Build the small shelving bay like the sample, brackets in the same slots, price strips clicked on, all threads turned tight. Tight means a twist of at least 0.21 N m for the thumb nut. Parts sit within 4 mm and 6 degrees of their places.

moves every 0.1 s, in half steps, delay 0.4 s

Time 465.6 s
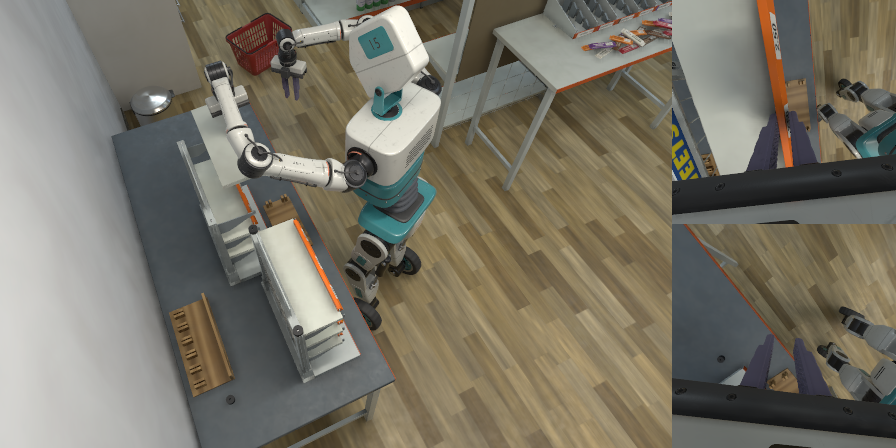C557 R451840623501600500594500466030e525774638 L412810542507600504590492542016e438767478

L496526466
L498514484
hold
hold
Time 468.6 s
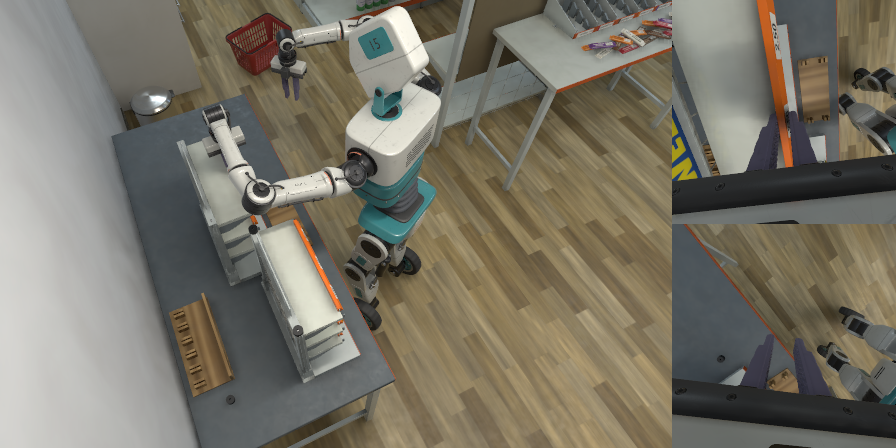C557 R451840623501600500594500466030e525774638 L407829519503600502590496543016e441780455

hold
L500502500501500498514
hold
hold
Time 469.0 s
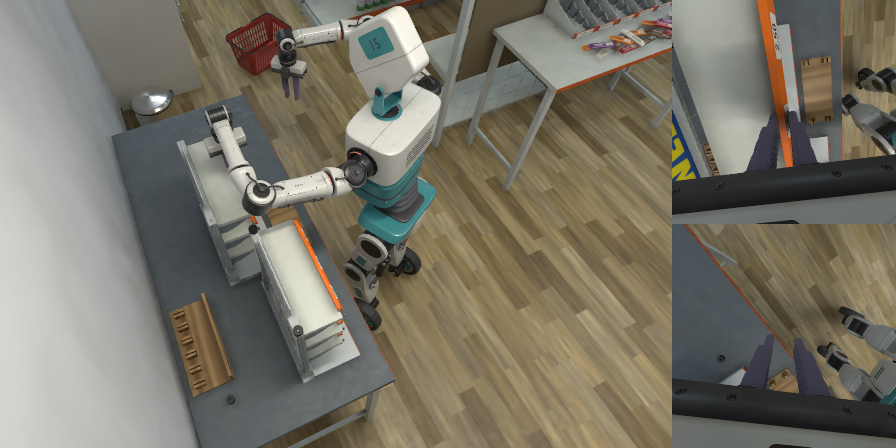C557 R451840623500600500594500466030e525774638 L407830519501600501590498543016e441781454

hold
hold
hold
hold
hold
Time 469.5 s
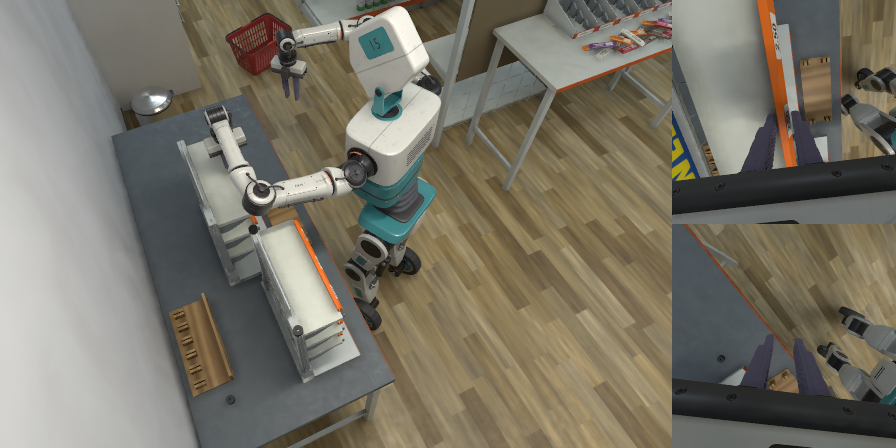C557 R451840623500600500594500466030e525774638 L407831519502600501590498543024e441781454

L500474500
L502450501
L507446507498506499500
L515458513497512498500
L527474528495520497500
L541488542496530495500
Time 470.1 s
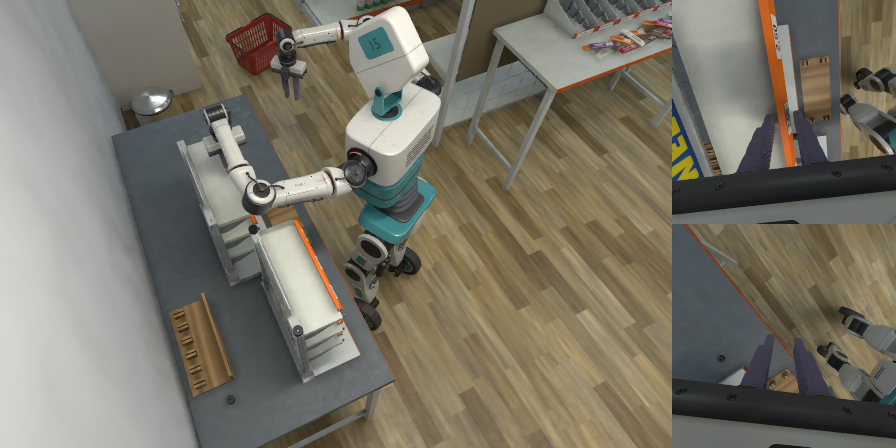C557 R451840623501600500594500466030e525774638 L407827519502600502590497543030e441780455

L553508557496538495500
L557526565497542498500e489486541
L555540568500540500500
L554548567503536499500
